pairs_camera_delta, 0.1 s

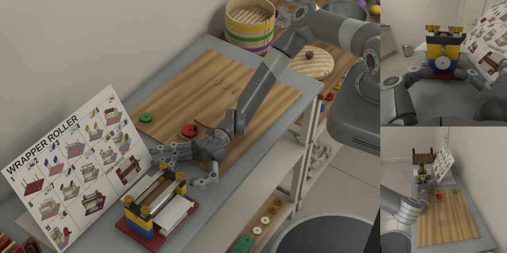R -22 157 1728, -61 62 -49, -79 -43 44, 46, tips 0 -36 158, 30 124 157, 0 34 160, -30 125 157. Base. Camera 1397, -2 -70 -71

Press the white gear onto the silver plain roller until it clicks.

position x=-2 y=+2 z=-2 rotation rx=+0.0 ry=-0.1 rz=-0.1 thumb thumb_x=+0 thumb_y=+0 thumb_z=+0 index index_x=+0 index_y=+0 index_z=+0 middle middle_x=+0 middle_y=+0 middle_z=+0 ring ring_x=+0 ring_y=+0 ring_z=+0 | base forward=+0 left=+0 turn_left=+0.0
